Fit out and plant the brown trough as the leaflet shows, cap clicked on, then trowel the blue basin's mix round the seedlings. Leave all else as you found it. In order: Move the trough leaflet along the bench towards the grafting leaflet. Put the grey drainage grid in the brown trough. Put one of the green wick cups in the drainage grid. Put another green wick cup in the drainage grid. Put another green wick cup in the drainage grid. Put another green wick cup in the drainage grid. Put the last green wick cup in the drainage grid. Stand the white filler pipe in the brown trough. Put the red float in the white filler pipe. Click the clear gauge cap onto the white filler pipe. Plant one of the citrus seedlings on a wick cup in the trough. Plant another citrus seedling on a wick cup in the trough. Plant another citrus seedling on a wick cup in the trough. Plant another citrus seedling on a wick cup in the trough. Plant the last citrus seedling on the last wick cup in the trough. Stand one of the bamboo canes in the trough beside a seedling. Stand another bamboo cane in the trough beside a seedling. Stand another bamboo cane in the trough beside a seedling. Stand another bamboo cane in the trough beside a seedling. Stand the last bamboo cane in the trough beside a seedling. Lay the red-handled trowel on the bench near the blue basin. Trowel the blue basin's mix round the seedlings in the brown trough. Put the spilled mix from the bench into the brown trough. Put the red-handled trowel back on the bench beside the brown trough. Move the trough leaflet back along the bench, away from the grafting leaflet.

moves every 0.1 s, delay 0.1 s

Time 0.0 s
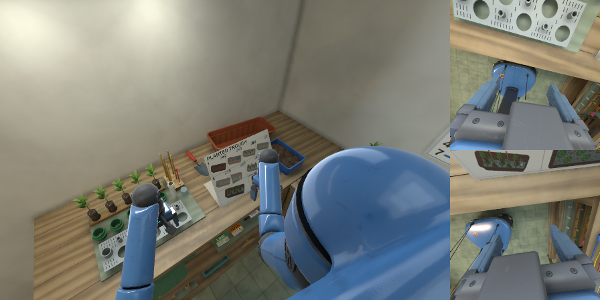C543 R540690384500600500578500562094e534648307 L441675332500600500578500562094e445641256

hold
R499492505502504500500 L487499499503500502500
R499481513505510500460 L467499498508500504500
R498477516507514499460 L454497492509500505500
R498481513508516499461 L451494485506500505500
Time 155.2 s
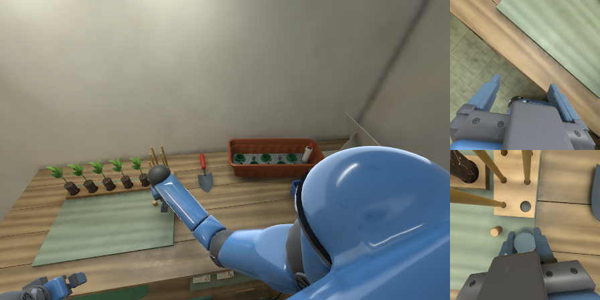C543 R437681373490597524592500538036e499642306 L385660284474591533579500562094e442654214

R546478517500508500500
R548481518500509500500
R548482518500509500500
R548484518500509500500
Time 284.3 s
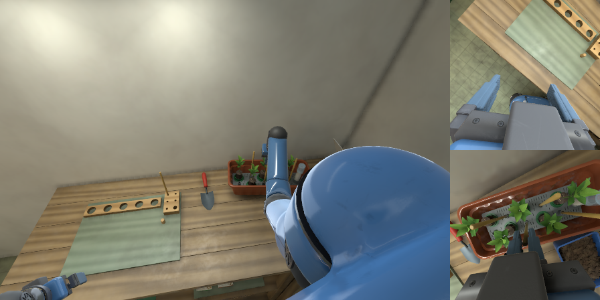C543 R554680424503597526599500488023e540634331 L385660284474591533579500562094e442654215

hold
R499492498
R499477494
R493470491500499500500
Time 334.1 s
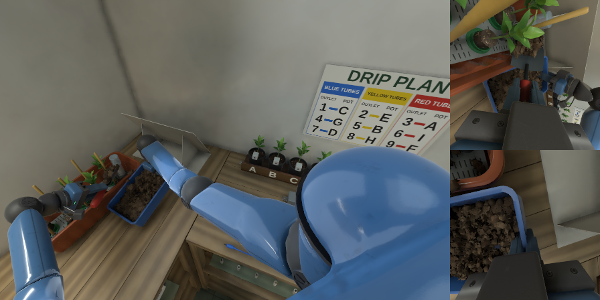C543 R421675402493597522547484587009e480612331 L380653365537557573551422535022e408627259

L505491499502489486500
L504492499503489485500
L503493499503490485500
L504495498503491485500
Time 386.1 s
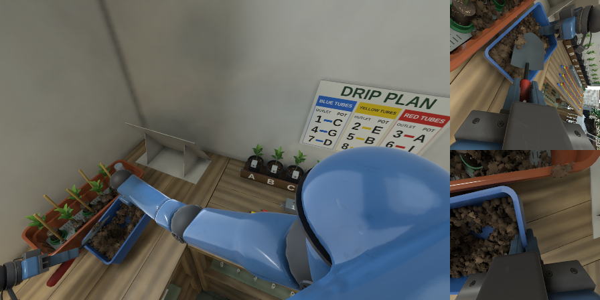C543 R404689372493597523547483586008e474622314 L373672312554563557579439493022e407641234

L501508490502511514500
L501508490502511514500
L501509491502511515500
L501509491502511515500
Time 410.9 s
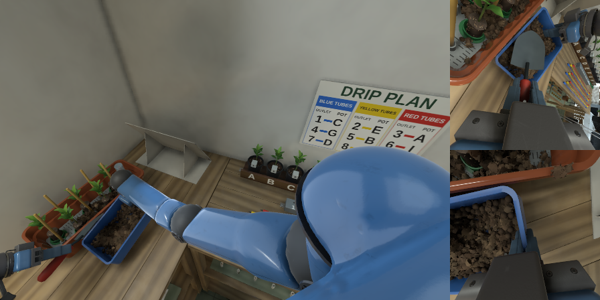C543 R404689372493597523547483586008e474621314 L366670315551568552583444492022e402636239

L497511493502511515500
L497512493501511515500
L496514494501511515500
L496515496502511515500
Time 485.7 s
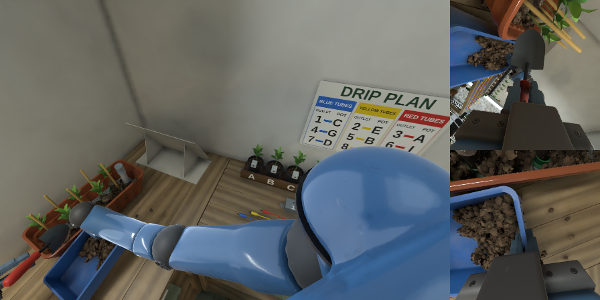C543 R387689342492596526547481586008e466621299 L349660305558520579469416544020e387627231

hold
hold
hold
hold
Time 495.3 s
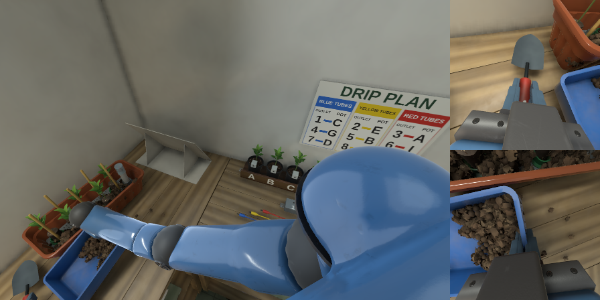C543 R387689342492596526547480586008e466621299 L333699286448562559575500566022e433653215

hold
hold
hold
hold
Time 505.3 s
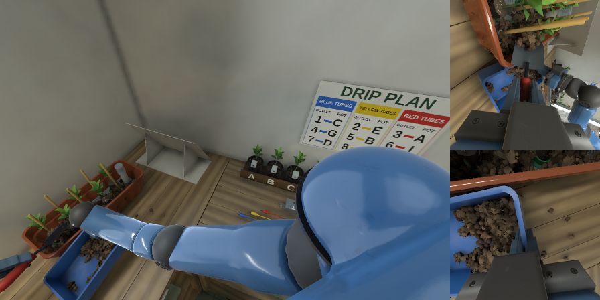C543 R387689342492596526547481586008e466621299 L343665306555555563547418532022e383620237

L504494499497490486500
L504495498498489486500
L503495498499489486500
L503496498499490485500
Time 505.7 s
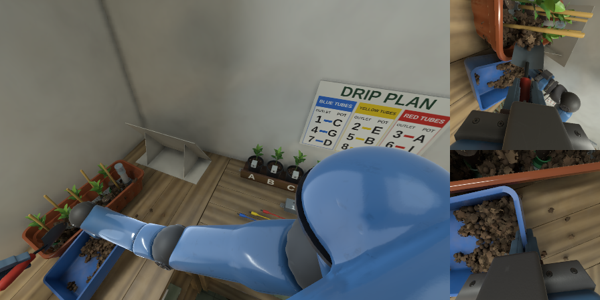C543 R387689342492596526547481586008e466621299 L344664306555546570522412541022e385624234

L504496498499491485500
L504498497500490485500
L503498498500490486500
L503497498500490486500
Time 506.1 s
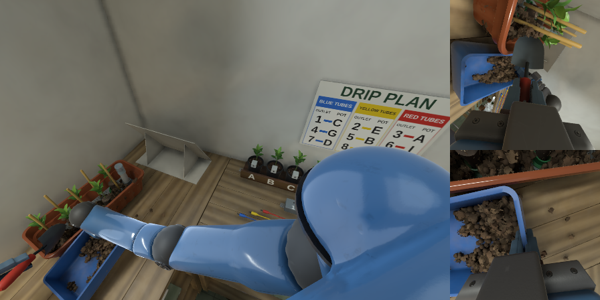C543 R387689342492596526547481586008e466621299 L346663305553535577494410544022e387627231

L503497498500491486500
L502498498500494491500
L501499499
hold
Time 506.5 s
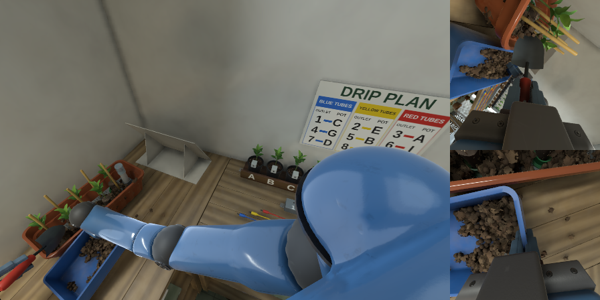C543 R387689342492596526547481586008e466621299 L346662304549527583475413543022e391632228

hold
hold
hold
hold
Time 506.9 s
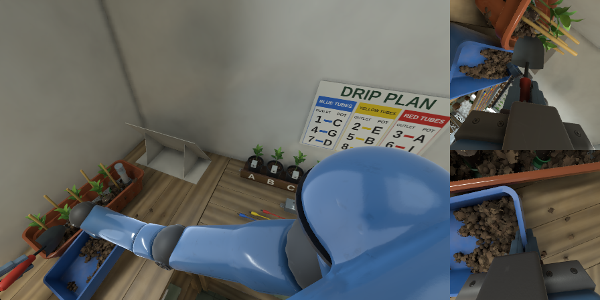C543 R387689342492596526547481586008e466621299 L346662304549527583475413543022e391632228

hold
hold
hold
hold
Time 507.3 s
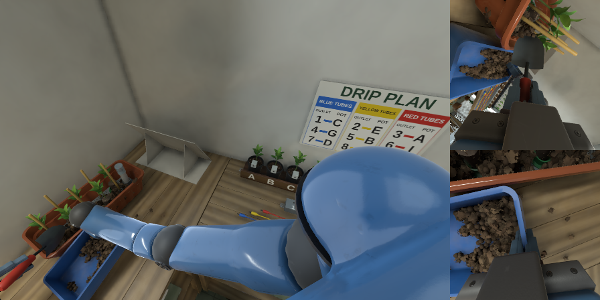C543 R387689342492596526547481586008e466621299 L346662305549527583476413543022e391632228

hold
hold
hold
hold
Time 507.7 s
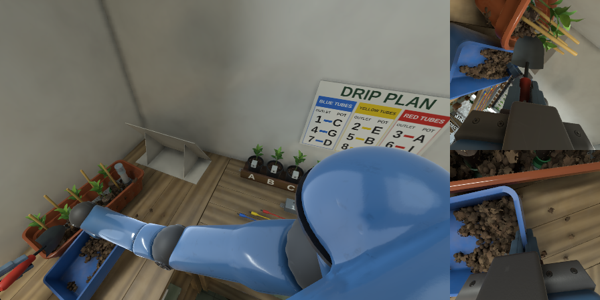C543 R387689342492596526547481586008e466621299 L346662305549527583476413543022e391632228

hold
hold
hold
hold
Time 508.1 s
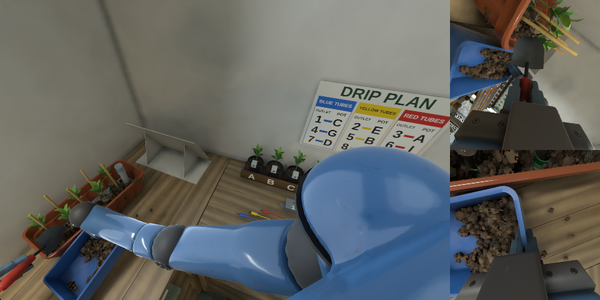C543 R387689342492596526547481586008e466621299 L346662305549527583476413543022e391632228

hold
R507498511 L506496497502505506500
R513498523 L511493494504509513500
R516498527 L512495495504511515500
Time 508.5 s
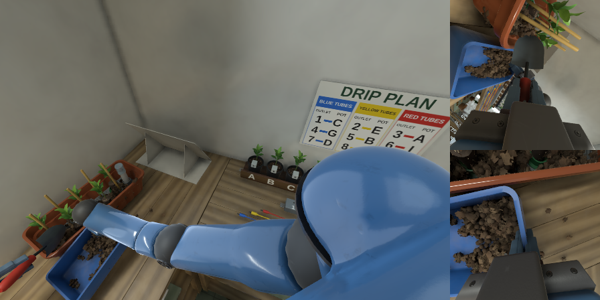C543 R389689346492596526547480586008e467622300 L348661304551529581484411542022e392632229

R516497527 L512497498504511514500
R516497527 L511499499504511514500
R515498527499501500500 L511500498504511514500
R515498526 L510501498504511515500
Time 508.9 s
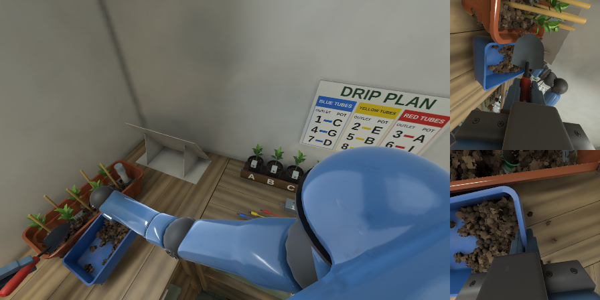C543 R396689358492596526547481586008e471623305 L352661303557536574511408537022e393633229

R516497526 L509502498505511515500
R516497526 L509503499505511514500
R514497524 L509503499504510514500
R509498515500500500500 L508503498504510515500
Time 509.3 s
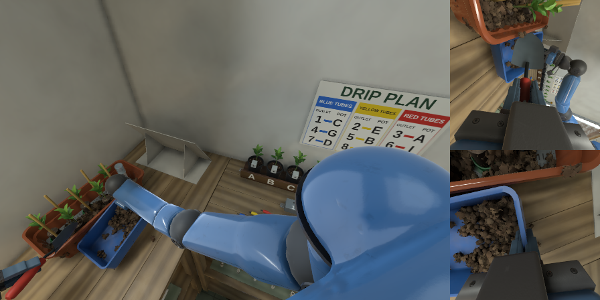C543 R403689370493596526548481586008e474623311 L356662302560544567537411526022e394634231

L508503498504511515500
L508504498504511514500
L508505498504510514500
L508505498504510514500
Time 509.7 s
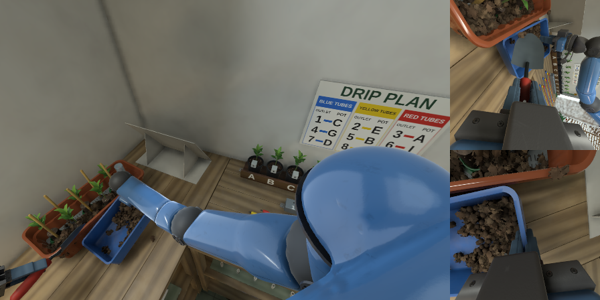C543 R404689372493596526547480586008e475622313 L360664302559554560560421513022e397635232

L508505498504511515500
L508505498504511515500
L508506498504511514500
L507506497504511514500
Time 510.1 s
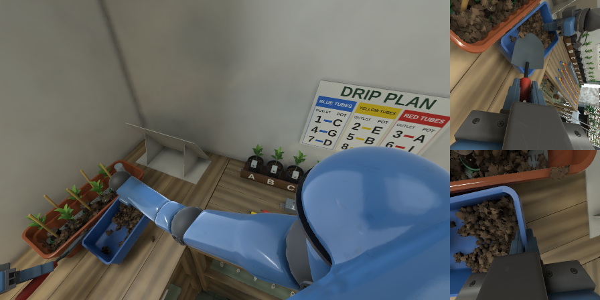C543 R404689372493596526547480586008e474622313 L363667301555564554577437497022e401638232

L507507497504510515500
L507508497504510515500
L508509496503511514500
L509510495503511514500
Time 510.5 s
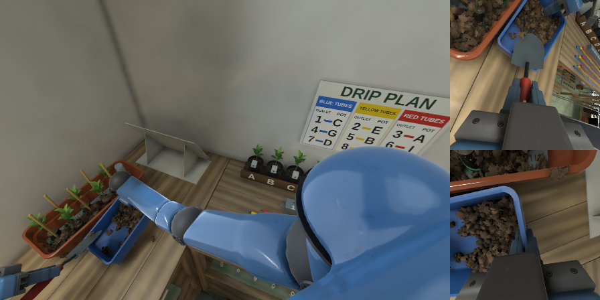C543 R404689372493596526547480586008e474622313 L366671300548572550588456480022e406641231

L509512496503511514500
L510513498503512514500
L512515502503511514500
L517516513503509513500
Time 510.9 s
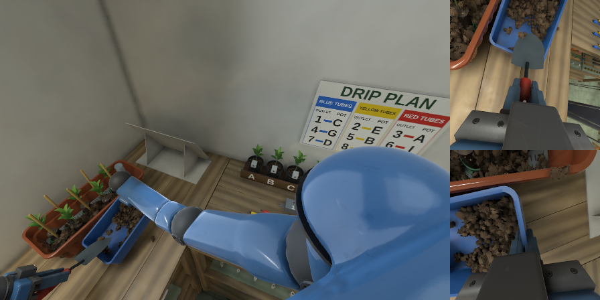C543 R404689372493596526547480586008e474622313 L370677299540580545590477462022e412644230

L521516524504507511500
L521514529505505510500
L519511529506503508500
L517509529509502503500
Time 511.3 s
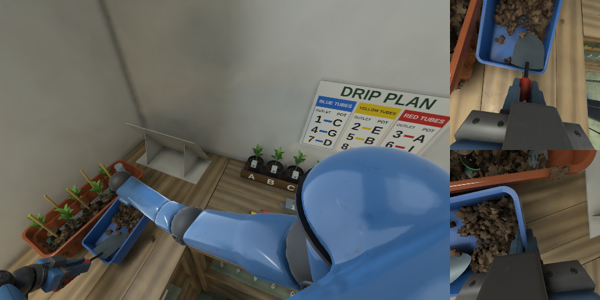C543 R404689372493596526547480586008e474622313 L379684309530583547588495452022e420647230

L518509530512501498500
L518506531512500495500
L519504531510499494500
L519501531508500495500
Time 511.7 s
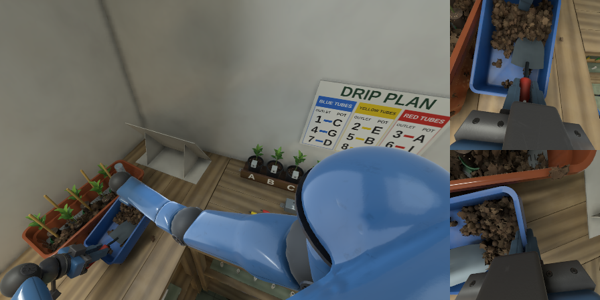C543 R405689372494596527547479586008e475623313 L386688323533573560587500451022e423648231

L517499529506500496500
L508496516504501498500
L496493501503501498500
L486490495505500497500
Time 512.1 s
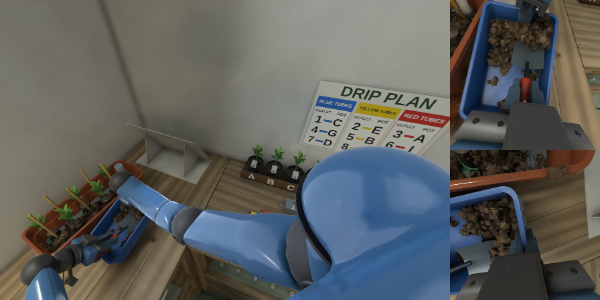C543 R405689373494596527547479586008e474623312 L390688332536567565587500451022e423647234

L480490493507500496500
L478492488507500496500
L478494482505500498500
L480495478503500499500
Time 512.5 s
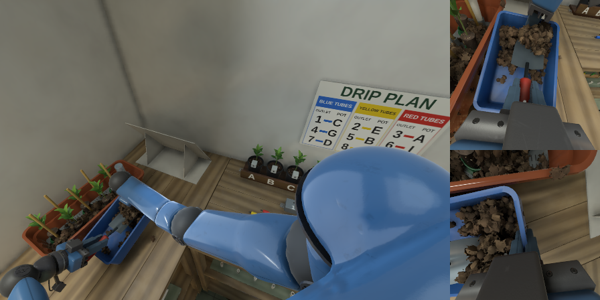C543 R404689372493596526547480586008e475622313 L382685328540559570587500451022e419646234

L483496478
L490498486
hold
hold
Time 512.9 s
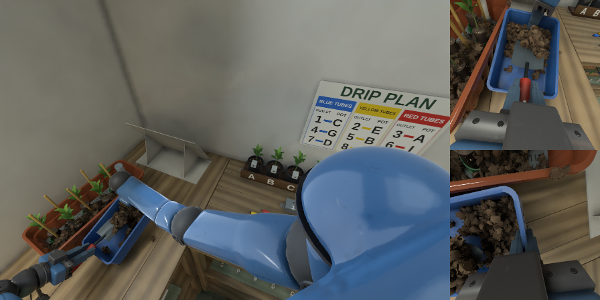C543 R404689372493596526547480586008e474622313 L376684321540558571587500451022e416646231

hold
hold
hold
hold
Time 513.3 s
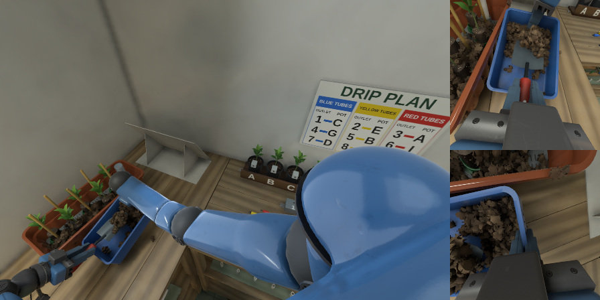C543 R404689372493596526547480586008e474622313 L376684321540558571587500451022e416645231

hold
hold
hold
hold
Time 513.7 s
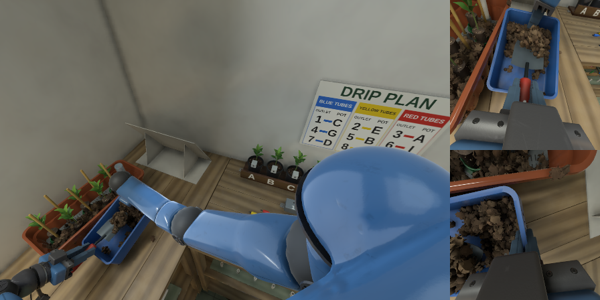C543 R404689372493596526547480586008e474622313 L376684321540558571587500451022e416645231

hold
hold
hold
hold
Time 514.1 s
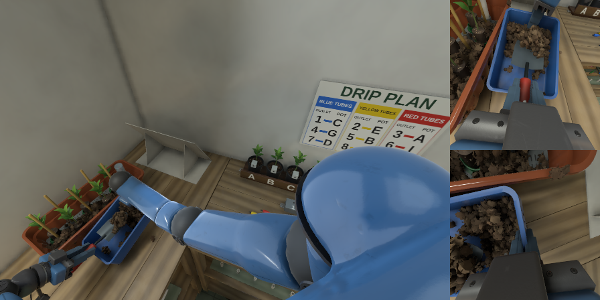C543 R404689372493596526547480586008e474622313 L376684321540558571587500451022e416645231

hold
L497486496501497500500
L492474494501494500500
L490476499501489502500
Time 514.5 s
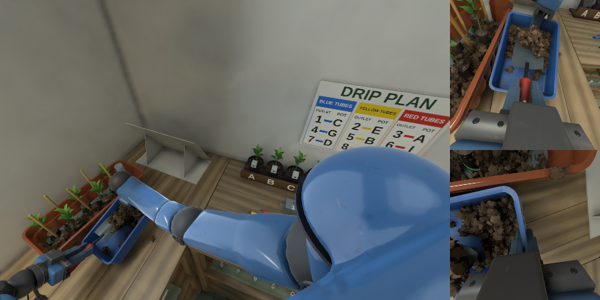C543 R404689372493596526547480586008e475622312 L375680320538557573589501454022e417646230

L488484506501485502500
L484491510500483499500
L480496513498484496500
L477501514495488491500
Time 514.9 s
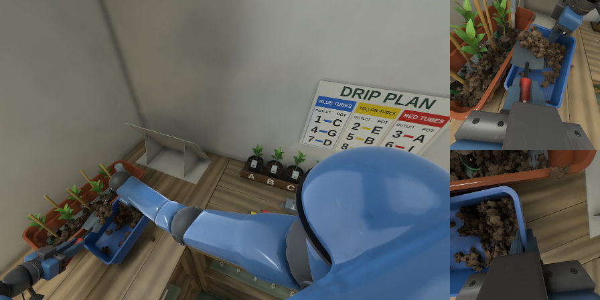C543 R404689372493596526547480586008e474622313 L368674323520558579597500475022e419647229

L476503514494491486500
L482502511494493484500
L489500508494493485500
L497497506493492485500
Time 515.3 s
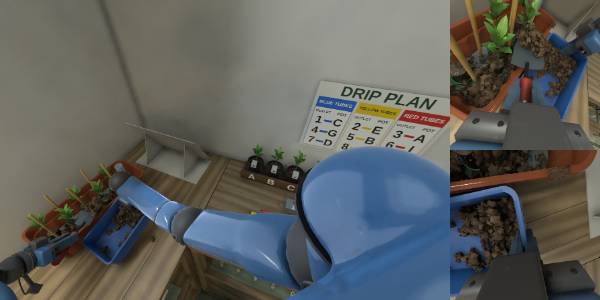C543 R404689372493596526547480586008e475622312 L359676329522561576597478489022e411642235

L502495505493492485500
L504494505493492486500
L505494504493492486500
L504494504493492485500
